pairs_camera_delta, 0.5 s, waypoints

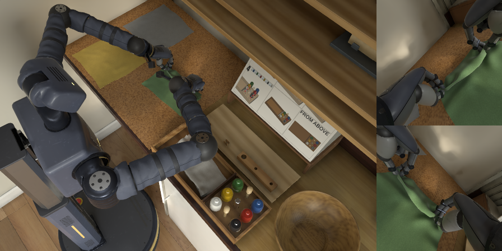R 14 -146 1597, 3 46 89, 54 -75 37, 0, tips 17 43 122, 24 57 125, 7 56 125, -10 43 57, -22 41 52. L -102 -262 1663, 4 48 88, -88 43 -19, 0, tips 17 -44 122, 24 -57 125, 5 -53 124, -10 -42 57, -22 -41 52. Base. Camera 1332, 0 -50 -87

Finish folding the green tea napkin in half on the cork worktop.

R: position x=+4 y=-4 z=+0 rotation rx=+0.0 ry=-0.2 rz=+0.1 grip=+20 thumb thumb_x=-2 thumb_y=-13 thumb_z=+2 index index_x=+0 index_y=+6 index_z=+0 middle middle_x=+0 middle_y=+7 middle_z=+0 ring ring_x=+0 ring_y=-2 ring_z=+9 little little_x=+1 little_y=-2 little_z=+8 | L: position x=+4 y=-4 z=+0 grip=+19 thumb thumb_x=-2 thumb_y=+14 thumb_z=+2 index index_x=+0 index_y=-7 index_z=+0 middle middle_x=+1 middle_y=-11 middle_z=+2 ring ring_x=+0 ring_y=+2 ring_z=+9 little little_x=+1 little_y=+2 little_z=+8 | base forward=+0 left=+0 turn_left=+0.0
